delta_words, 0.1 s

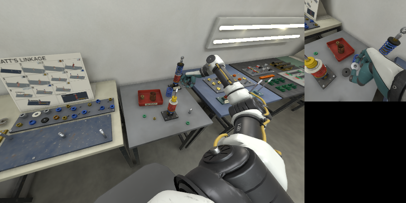R 247 450 569, -32 91 -27, -63 1 77, 14, tips 18 27 107, 18 65 108, 6 45 64, -10 43 57, -22 42 51. Base. Head -32 43. Camera 636, 3 74 68, 100 -4 0

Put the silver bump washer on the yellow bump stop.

R left 16 up 31 near 21 ccw 9 close 14t500503498i501494497m500500499r500501499l500500500 E501500
